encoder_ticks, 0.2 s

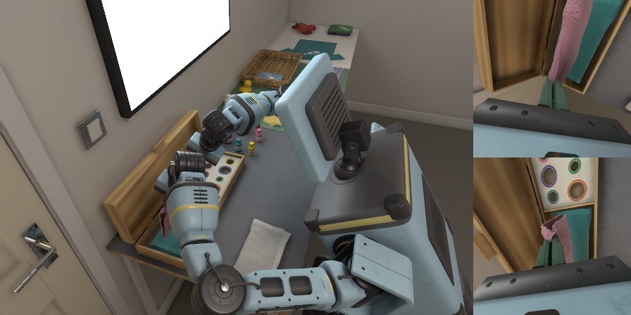R joints 151 7 -94 74 -89 85 -23, 625 10 196, 43 1 -90, -90 0 -43, 4. L joints 142 38 -82 93 82 -92 -34, 626 198 198, 44 0 -90, -90 -2 -44, 4. Torso joints 260. Base. Camera 205 697 899, 28 -71 -64, -93 -36 -2
3761,2127,974,2889,1033,3014,1786,4,3668,2477,1113,3109,2986,997,1659,4,260,0,0,2048

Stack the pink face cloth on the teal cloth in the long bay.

3749,2089,963,2820,1001,2987,1757,0,3653,2478,1112,3073,2948,1033,1622,0,260,0,0,2048
